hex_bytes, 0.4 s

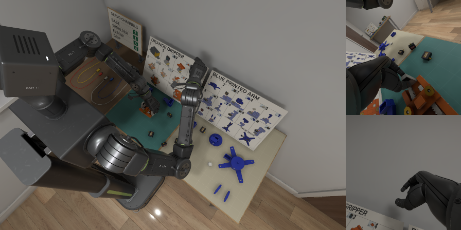R 73 657 581, -6 54 84, 48 -73 50, 11, tips 13 23 104, 13 56 105, 6 36 62, -9 33 56, -18 34 49. L -153 965 490, 0 100 0, -69 0 72, 2, tips 13 -28 105, 13 -49 106, 5 -37 62, -8 -34 55, -18 -33 50. Base. Camera 1049, -3 90 43, 100 4 0

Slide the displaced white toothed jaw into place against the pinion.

800800800800800800DE5800800800800800800800800800800800800800800800800800800800800800FE97FF7AB7DE80A84E7E18058017CE8018007D87FD8007E6800800800
